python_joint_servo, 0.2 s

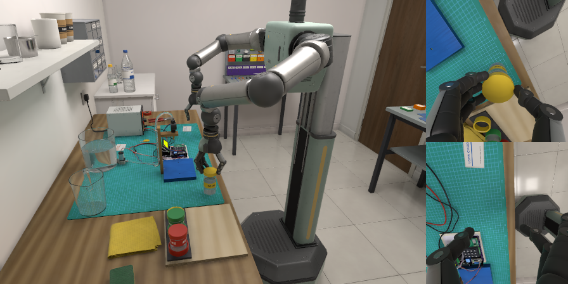R joints 77 63 -97 110 -75 -12 -43, 441 -334 138, 0 0 -100, -100 1 0, 80, tips 0 -50 145, 23 102 129, 0 48 146, -23 102 130. L joints 76 45 -100 108 -73 -16 118, 450 212 113, 1 -1 -100, -83 56 -1, 52, tips 0 37 145, 23 -23 145, 0 -32 147, -23 -26 146. Torso joints 812. Base. Camera 613 1211 710, -16 -89 -42, -99 17 1
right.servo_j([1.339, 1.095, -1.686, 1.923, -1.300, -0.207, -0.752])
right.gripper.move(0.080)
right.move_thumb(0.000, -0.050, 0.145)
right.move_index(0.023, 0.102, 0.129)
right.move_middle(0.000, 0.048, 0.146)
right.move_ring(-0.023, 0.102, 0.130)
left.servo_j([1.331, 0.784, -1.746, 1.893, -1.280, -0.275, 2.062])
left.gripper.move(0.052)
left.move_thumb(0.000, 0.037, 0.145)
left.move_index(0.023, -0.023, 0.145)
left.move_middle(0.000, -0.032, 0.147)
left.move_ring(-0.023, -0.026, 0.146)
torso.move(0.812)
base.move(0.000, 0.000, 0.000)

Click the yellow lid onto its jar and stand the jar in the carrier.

left.servo_j([1.320, 0.783, -1.749, 1.880, -1.268, -0.280, 2.049])
left.gripper.move(0.037)
left.move_thumb(0.000, 0.020, 0.142)
left.move_index(0.023, -0.019, 0.145)
left.move_middle(0.000, -0.017, 0.144)
left.move_ring(-0.023, -0.018, 0.145)
